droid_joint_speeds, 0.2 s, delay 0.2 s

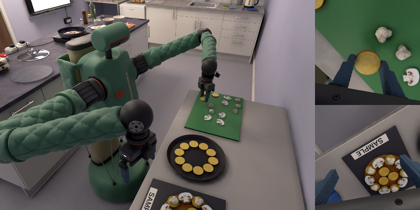R joints 136 71 -113 107 -70 105 -139, 643 -492 223, 0 0 -100, 8 100 0, 110. L joints 117 57 -106 128 106 -88 -59, 587 230 68, 0 1 -100, 79 -61 -1, 43. Torso joints 485. Camera 920 -825 775, -44 69 -58, 84 54 1

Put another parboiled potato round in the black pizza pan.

[0.01, 0.00, 0.00, 0.00, 0.00, 0.01, 0.00, 0.00, -0.07, -0.50, 0.05, -0.27, 0.05, 0.11, 0.21, 0.63, -0.003]
